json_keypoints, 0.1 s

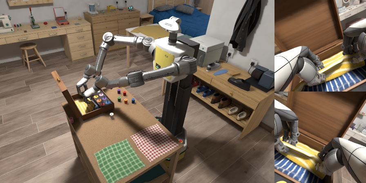R 703 -361 70, 3 23 -97, 100 1 4, 1, tips 17 40 134, 25 60 135, 7 54 136, -11 54 132. L 701 -246 80, 4 -23 -97, -100 -1 -3, 7, tips 16 -35 134, 25 -58 136, 6 -60 135, -11 -55 131. Base. Camera 1033 958 1054, -46 -66 -59, -83 55 2
{"right": {"points": [698.6, -388.7, 186.3, 691.9, -361.1, 69.2, 713.1, -360.9, 70.0], "thumb": [16.7, 39.6, 134.3], "index": [25.0, 60.0, 135.4], "middle": [6.7, 53.9, 135.8], "ring": [-11.4, 53.8, 131.7]}, "left": {"points": [696.9, -218.8, 196.5, 687.6, -246.1, 79.2, 715.0, -245.7, 80.1], "thumb": [16.0, -35.2, 134.0], "index": [24.8, -58.0, 135.7], "middle": [6.2, -59.8, 135.2], "ring": [-10.9, -54.9, 131.5]}, "base": [0.0, 0.0, 0.000]}

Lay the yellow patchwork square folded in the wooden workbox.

{"right": {"points": [698.6, -388.7, 186.3, 692.6, -361.1, 69.2, 712.6, -360.9, 69.9], "thumb": [17.7, 43.6, 134.3], "index": [25.0, 55.0, 135.4], "middle": [6.6, 51.6, 135.6], "ring": [-11.4, 51.7, 131.6]}, "left": {"points": [696.9, -218.8, 196.4, 691.3, -246.1, 79.3, 711.2, -245.8, 79.9], "thumb": [17.0, -39.2, 134.0], "index": [24.8, -52.0, 134.7], "middle": [6.2, -54.8, 135.2], "ring": [-10.9, -51.5, 131.4]}}
